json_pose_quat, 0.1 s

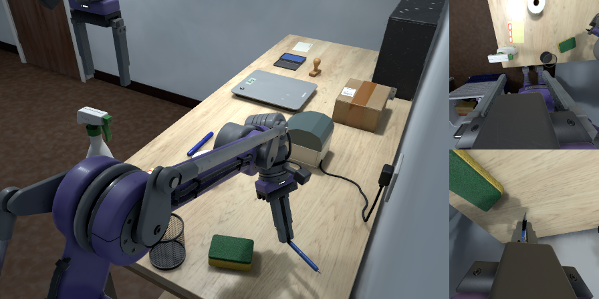R 486 -277 65, -19 -37 -91, 89 -46 0, 8. L 403 93 388, 0 0 -100, 0 -100 0, 80. Camera -60 -419 692, 71 39 -59, 49 -87 2
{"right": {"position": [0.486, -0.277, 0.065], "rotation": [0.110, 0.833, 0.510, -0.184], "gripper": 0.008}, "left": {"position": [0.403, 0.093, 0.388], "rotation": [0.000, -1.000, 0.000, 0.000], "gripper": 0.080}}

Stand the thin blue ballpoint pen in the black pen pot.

{"right": {"position": [0.480, -0.266, 0.082], "rotation": [0.095, 0.839, 0.513, -0.155], "gripper": 0.000}}
